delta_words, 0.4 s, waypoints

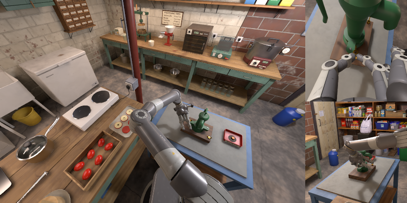R 311 820 544, 53 82 -23, -31 -7 -95, 0, tips 0 -12 175, 30 105 172, 0 9 178, -30 100 174. Base. Camera 1771, 0 74 68, 100 0 0

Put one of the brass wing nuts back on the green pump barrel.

R right 24 down 2 away 15 cw 9t500518491i500498502m500472484r500495502 B500500500
